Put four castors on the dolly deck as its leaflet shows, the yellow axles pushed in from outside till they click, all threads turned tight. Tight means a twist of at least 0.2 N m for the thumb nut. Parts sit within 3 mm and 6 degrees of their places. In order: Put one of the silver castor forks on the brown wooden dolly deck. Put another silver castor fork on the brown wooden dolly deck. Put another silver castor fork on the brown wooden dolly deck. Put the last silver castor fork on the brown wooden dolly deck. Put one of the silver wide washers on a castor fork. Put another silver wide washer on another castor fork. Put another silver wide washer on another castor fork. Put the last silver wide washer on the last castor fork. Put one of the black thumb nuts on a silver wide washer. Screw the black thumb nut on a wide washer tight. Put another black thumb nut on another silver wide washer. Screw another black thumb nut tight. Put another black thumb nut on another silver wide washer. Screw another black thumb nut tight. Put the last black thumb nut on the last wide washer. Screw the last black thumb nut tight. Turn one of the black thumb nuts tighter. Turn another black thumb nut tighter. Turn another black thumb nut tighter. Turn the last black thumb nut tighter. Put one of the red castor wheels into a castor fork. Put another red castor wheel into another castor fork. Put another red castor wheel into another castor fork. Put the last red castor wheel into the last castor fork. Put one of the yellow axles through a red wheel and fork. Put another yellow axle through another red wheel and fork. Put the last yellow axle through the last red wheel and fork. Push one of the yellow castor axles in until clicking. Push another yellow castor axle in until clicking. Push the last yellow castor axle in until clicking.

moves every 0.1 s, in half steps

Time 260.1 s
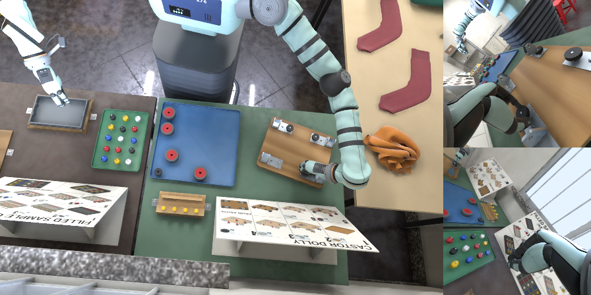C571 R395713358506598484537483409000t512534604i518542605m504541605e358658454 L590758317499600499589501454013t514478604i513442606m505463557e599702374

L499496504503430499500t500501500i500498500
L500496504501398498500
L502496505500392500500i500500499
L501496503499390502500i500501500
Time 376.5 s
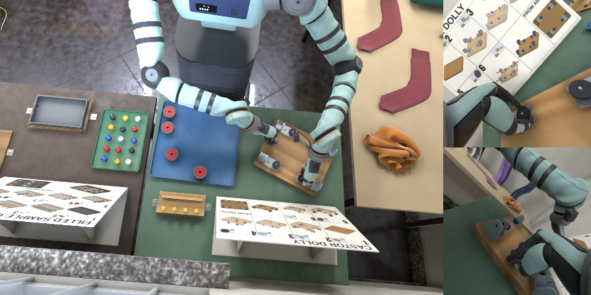C571 R559761348526596491591473468000t511540600i520539604m502542604e459715384 L586758311500600500512500599015t512480605i512442606m505464562e621720400

Lt500499500i500506500
Lt501488497i502511497
Lt503473489i505525489m500500498
Lt505461479i507536478m500500497
Lt505462480i507534480
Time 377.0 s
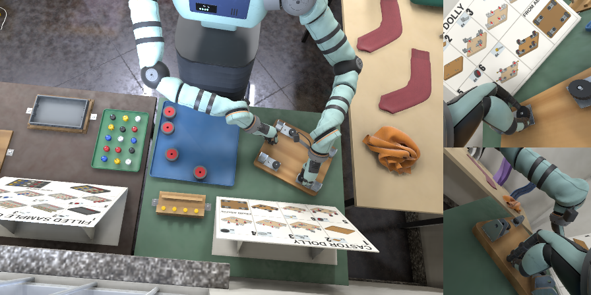C571 R559761348526596491591473468000t511540600i520539604m502542604e459715384 L586758311500600500512500599009t513477604i513446605m505464560e621720401

L498498499500508500500t505461479i508536478m500500497
L498498499500546500500t505462480i507536479
L500498500501588498500t505464482i507533482m500500497e510474487
Rm500500502 L500498500500604500500t504468485i506530485
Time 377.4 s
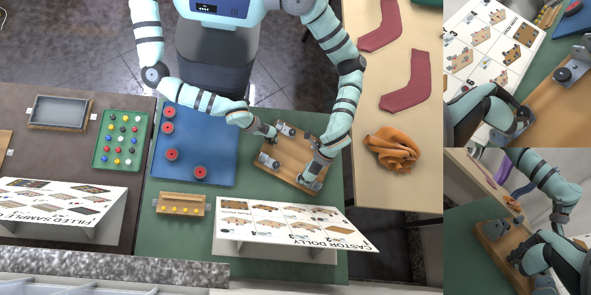C571 R559761348526596491591473468000t511540600i520539604m502542604e459715384 L586758311501600500554499584009t514476604i513446605m506464557e623716399

L500498500499608502500t502472488i505527487m500500497
L498498499502608501500t501475490i505525489
L498498499502608501500t500481494i503518494
L498498499500610500500t499494499i501507499m500500501
